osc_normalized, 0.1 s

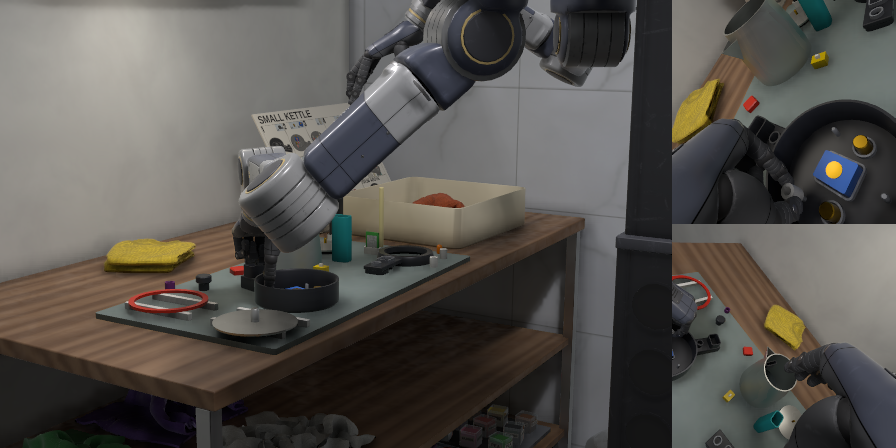R 439 -186 331, 0 0 -100, 92 38 0, 96, tips 15 -12 123, 21 106 124, 4 106 125, -13 107 122, -28 104 102. L 513 65 47, 2 -3 -100, -68 74 -4, 2, tips 15 -34 124, 16 -58 125, 7 -45 62, -11 -43 56, -22 -42 51. Base. Camera -445 1311 456, 54 -82 -20, -83 -55 -1

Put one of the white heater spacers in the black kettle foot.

[0.000, 0.000, 0.000, 0.000, 0.000, 0.000, -1.00, 0.000, 0.000, 0.000, 0.000, 0.000, 0.000, 0.000, 0.000, 0.000, 0.000, 0.000, 0.000, 0.000, 0.000, 0.000, -0.001, 0.005, -0.019, 0.000, 0.000, 0.000, 1.00, 0.000, 0.000, 0.000, 0.000, 0.000, 0.000, 0.000, 0.000, 0.000, 0.000, 0.000, 0.000, 0.000, 0.000, 0.000, 0.000, 0.000, 0.000]
